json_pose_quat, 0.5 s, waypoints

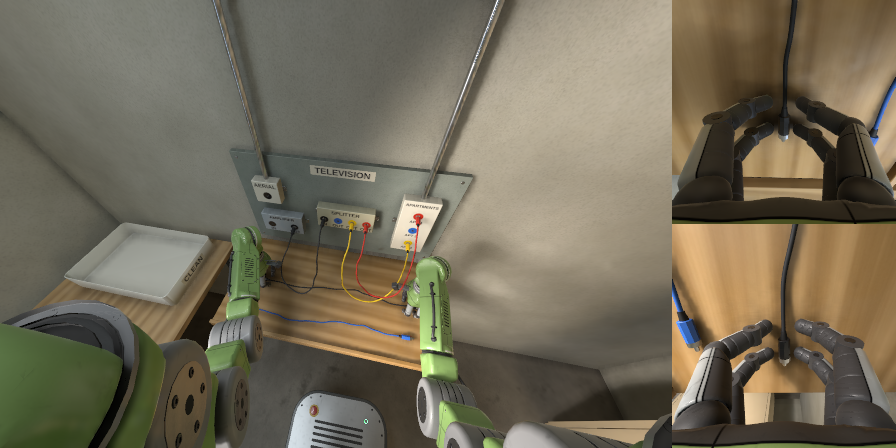R 473 -202 15, 0 3 -100, 100 -2 0, 24, tips 19 -20 147, 18 20 147, -18 20 146, -18 -21 146. L 496 356 15, 0 -2 -100, -100 2 0, 24, tips 18 20 146, 18 -20 146, -18 -20 146, -18 19 146. Base. Head 9 48. Camera 110 13 827, 66 11 -74, 16 -99 0
{"right": {"position": [0.473, -0.202, 0.015], "rotation": [0.009, -0.713, -0.701, -0.010], "gripper": 0.024, "thumb": [0.019, -0.020, 0.147], "index": [0.018, 0.020, 0.147], "middle": [-0.018, 0.020, 0.146], "ring": [-0.018, -0.021, 0.146]}, "left": {"position": [0.496, 0.356, 0.015], "rotation": [0.007, 0.701, -0.713, 0.006], "gripper": 0.024, "thumb": [0.018, 0.020, 0.146], "index": [0.018, -0.020, 0.146], "middle": [-0.018, -0.020, 0.146], "ring": [-0.018, 0.019, 0.146]}, "base": [0.000, 0.000, 0.000], "head": [0.159, 0.839]}

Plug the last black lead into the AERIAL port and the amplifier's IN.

{"right": {"position": [0.473, -0.202, 0.012], "rotation": [0.010, -0.712, -0.702, -0.009], "gripper": 0.015, "thumb": [0.019, -0.015, 0.147], "index": [0.018, 0.015, 0.147], "middle": [-0.018, 0.016, 0.147], "ring": [-0.018, -0.017, 0.147]}, "left": {"position": [0.495, 0.356, 0.013], "rotation": [0.009, 0.700, -0.714, 0.007], "gripper": 0.018, "thumb": [0.018, 0.016, 0.146], "index": [0.018, -0.016, 0.146], "middle": [-0.018, -0.016, 0.146], "ring": [-0.018, 0.015, 0.146]}, "head": [0.161, 0.837]}
